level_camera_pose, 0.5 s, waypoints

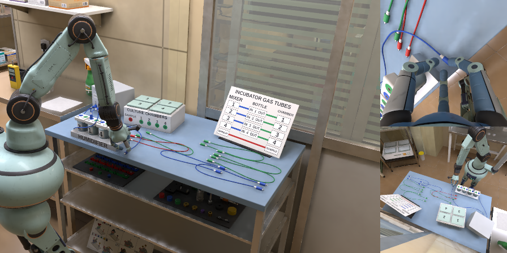R -257 859 1611, 18 89 43, -36 46 -81, 22, tips 0 -19 147, 16 9 147, -16 10 146. Base. Camera 897, 2 42 91, 100 -5 0
R436715653518589543464546419022t500500500i500500500m500500500 B500500500

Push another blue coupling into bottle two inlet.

R436719652517589543465546418022
